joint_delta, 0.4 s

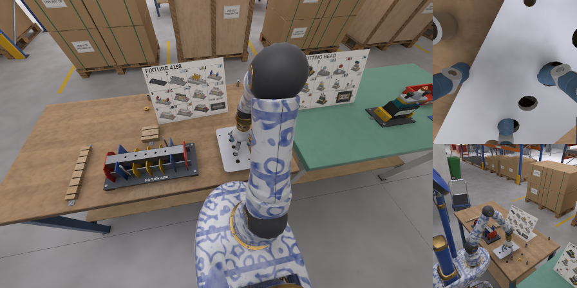R joints 1 25 -9 126 7 30 -104, 418 -55 37, -1 -1 -100, 0 100 -1, 72, tips 0 -48 146, 37 23 146, -35 22 146. Torso joints 522. Base. Camera 10 138 714, 54 -10 -84, -18 -98 0

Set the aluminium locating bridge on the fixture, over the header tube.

R451408484493475596599485t500529492i469480487m529481487 B500500500
